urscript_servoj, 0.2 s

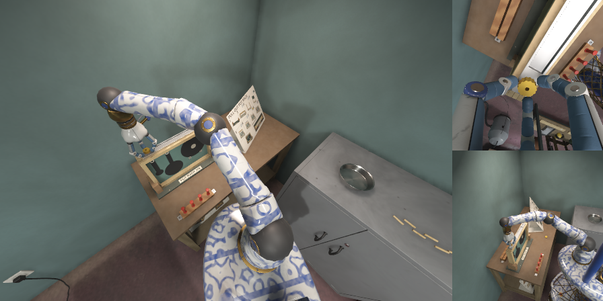R joints -14 62 75 55 -59 94 -142, 503 387 316, 0 0 -100, -88 -48 0, 34, tips 0 -26 146, 22 12 147, -22 13 146. Torso joints 577. Base. Camera 14 134 835, 61 -14 -78, -22 -97 0
servoj([-0.2364, 1.0867, 1.3039, 0.9670, -1.0265, 1.6420, -2.4837])
rq_move(193)
set_thumb([0.000, -0.026, 0.146])
set_index([0.022, 0.012, 0.147])
set_middle([-0.022, 0.013, 0.146])
set_torso([0.577])
set_base([0.000, 0.000, 0.0000])

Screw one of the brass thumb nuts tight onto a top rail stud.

servoj([-0.2306, 1.0956, 1.3276, 0.9740, -1.0508, 1.6483, -2.8146])
rq_move(207)
set_thumb([0.000, -0.021, 0.146])
set_index([0.017, 0.010, 0.147])
set_middle([-0.019, 0.011, 0.146])
set_base([0.000, 0.000, -0.0004])
